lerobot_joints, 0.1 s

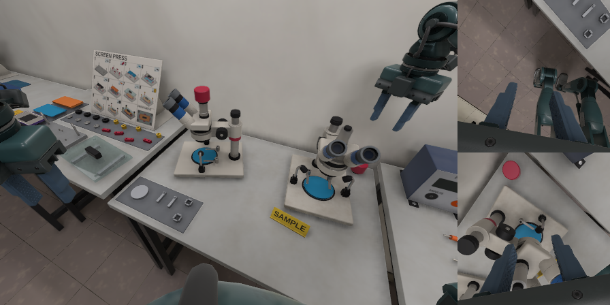R joints 118 63 -111 76 -79 97 -101, 489 -458 1042, 0 0 -100, -92 -38 0, 46. L joints 131 66 -114 126 112 -92 56, 340 261 1041, 0 -1 -100, -2 -100 1, 44. Torso joints 366. Base. Camera 113 -10 1303, 75 -9 -65, -12 -99 0
{"right_j1.pos": 117.7, "right_j2.pos": 62.8, "right_j3.pos": -110.6, "right_j4.pos": 75.7, "right_j5.pos": -79.4, "right_j6.pos": 97.3, "right_j7.pos": -101.2, "right_grip.pos": 42, "left_j1.pos": 131.3, "left_j2.pos": 66.0, "left_j3.pos": -113.7, "left_j4.pos": 126.4, "left_j5.pos": 111.5, "left_j6.pos": -91.9, "left_j7.pos": 56.2, "left_grip.pos": 40, "t1.pos": 366.4, "forward.pos": 0.0, "left.pos": 0.0, "turn_left.pos": 0.0}

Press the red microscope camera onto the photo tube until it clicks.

{"right_j1.pos": 117.7, "right_j2.pos": 62.8, "right_j3.pos": -110.6, "right_j4.pos": 75.6, "right_j5.pos": -79.4, "right_j6.pos": 97.2, "right_j7.pos": -101.2, "right_grip.pos": 42, "left_j1.pos": 131.2, "left_j2.pos": 65.9, "left_j3.pos": -113.7, "left_j4.pos": 126.3, "left_j5.pos": 111.5, "left_j6.pos": -92.0, "left_j7.pos": 56.1, "left_grip.pos": 40, "t1.pos": 366.4, "forward.pos": -5.0, "left.pos": -9.8, "turn_left.pos": 2.2}
